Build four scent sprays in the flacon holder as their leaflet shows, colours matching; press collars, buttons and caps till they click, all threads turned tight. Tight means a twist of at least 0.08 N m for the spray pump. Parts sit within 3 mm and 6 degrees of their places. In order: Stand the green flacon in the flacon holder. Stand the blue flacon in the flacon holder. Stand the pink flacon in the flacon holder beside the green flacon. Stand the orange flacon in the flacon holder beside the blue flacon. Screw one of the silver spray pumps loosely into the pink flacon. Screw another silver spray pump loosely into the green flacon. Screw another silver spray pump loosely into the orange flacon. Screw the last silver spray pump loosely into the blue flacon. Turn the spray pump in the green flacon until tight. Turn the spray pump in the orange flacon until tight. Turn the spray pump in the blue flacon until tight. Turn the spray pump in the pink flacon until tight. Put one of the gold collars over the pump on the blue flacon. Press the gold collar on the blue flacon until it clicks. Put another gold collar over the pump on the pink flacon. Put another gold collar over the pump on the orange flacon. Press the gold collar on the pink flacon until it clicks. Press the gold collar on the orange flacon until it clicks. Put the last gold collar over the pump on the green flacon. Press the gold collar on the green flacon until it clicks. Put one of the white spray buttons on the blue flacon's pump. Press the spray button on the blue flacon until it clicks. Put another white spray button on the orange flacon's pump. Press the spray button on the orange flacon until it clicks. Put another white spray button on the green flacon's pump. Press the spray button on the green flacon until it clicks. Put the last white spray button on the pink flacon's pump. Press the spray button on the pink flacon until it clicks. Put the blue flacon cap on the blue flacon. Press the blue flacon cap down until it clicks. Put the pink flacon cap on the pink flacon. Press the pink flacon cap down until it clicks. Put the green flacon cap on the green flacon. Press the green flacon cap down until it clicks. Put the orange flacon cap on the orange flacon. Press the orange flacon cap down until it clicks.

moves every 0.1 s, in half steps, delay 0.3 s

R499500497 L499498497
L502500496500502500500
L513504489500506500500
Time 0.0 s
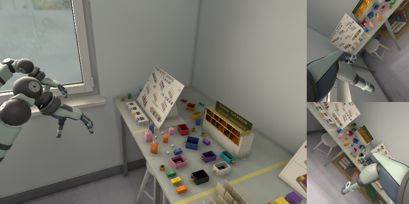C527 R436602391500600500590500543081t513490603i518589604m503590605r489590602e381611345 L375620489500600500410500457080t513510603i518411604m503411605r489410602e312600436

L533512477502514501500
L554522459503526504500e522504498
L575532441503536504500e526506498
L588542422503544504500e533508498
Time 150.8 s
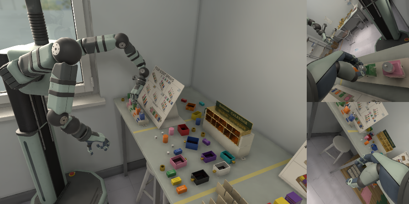C527 R442653427500600500582500557048t513509605i520569605m506570605r492533555e429542419 L472657557500600500549501587011t512473604i520448605m506450604r491463547e452560562

L498498500t500501500i500499500m500499500
L498498500i500499500
L496498500500484500500t500501500i500499500m500499500
L496500500500460500500t500501500i500499500m500498500
L496498500500432500500t500505500i500495500m500493500r500500501
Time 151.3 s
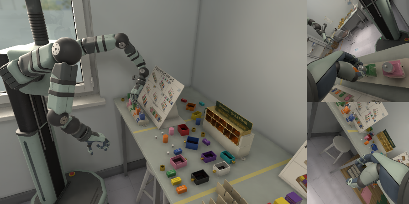C527 R442653427500600500582500557048t513509605i520569605m506570605r492533555e429542419 L472657557500600500549501587014t512475604i520447606m506449604r491463547e452559562

L496498500500410500500t501505500r500501504
L496496500502398500500t501504500r501502505
L496496500502398500500r501502506
L498496498500396500500m500499501
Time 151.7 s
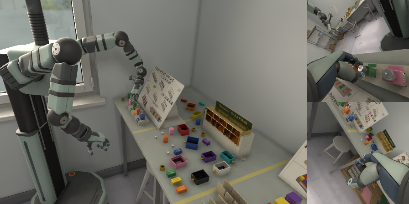C527 R443653427500600500582500557048t513509605i520569605m506570605r492533555e429542419 L472657557500600499515501599021t512478604i520443606m506444605r491464548e450554566

L498498498500396500500r500501503
L498498500502396500500e494476482
L496498500502396500500
L496498498502406498500
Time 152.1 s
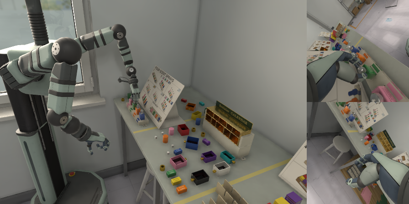C527 R442653427500600500582500557048t513509605i520569605m506570605r492533555e429542419 L471657557499600499443500582026t512480604i520441606m506441605r492466554e447545569

L498498498500420498500
L498498500500430498500
L498500500500432500500
L498500500500434500500
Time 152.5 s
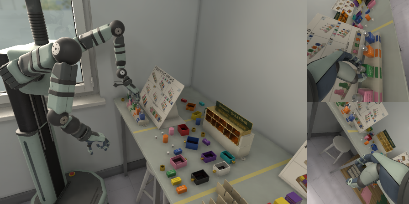C527 R442653427500600500582500557048t513509605i520569605m506570605r492533555e429542419 L471657557500600500403500526026t512480604i520441606m506441606r492466555e447541560

L498498500502434500500
L498498500502430500500
L498498502502420500500
L500498502500410500500
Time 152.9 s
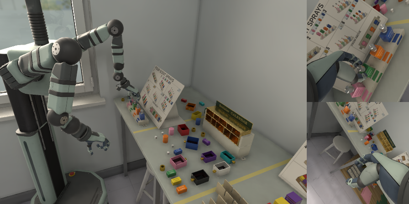C527 R442653427500600500582500557048t513509605i520569605m506570605r492533555e429542419 L471657556500600499403500478026t512480604i520441606m506441606r492466555e446540541

L500498502502402500500
L500500502502396500500
L500500502502394498500
L498500502500396500500
